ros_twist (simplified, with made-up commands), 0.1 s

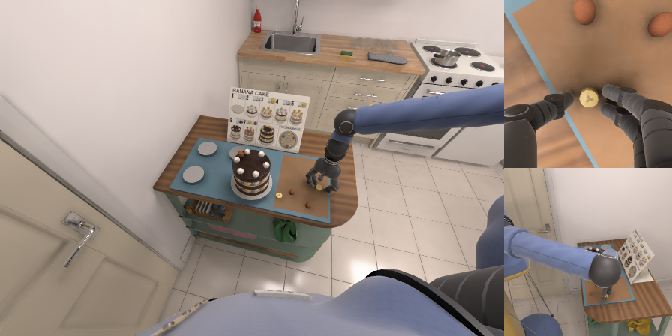R 598 -403 855, -1 -1 -100, 75 66 -1, 40, tips 0 -32 176, 15 30 178, -15 30 178. Base. Head -8 51. Camera 132 -19 1636, 62 -8 -78, -14 -99 0

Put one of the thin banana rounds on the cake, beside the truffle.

twist: {linear: {x: 0.000, y: 0.000, z: 0.000}, angular: {x: 0.00, y: 0.00, z: 0.00}}
gripper: {position: 0.038}
thumb: {thumb_x: 0.000, thumb_y: 0.016, thumb_z: 0.000}
index: {index_x: 0.000, index_y: -0.021, index_z: 0.000}
middle: {middle_x: 0.000, middle_y: -0.021, middle_z: 0.000}
cmd_vel: {linear: {x: 0.000, y: 0.000}, angular: {z: 0.00}}
head: {pan: 0.00, tilt: 0.00}
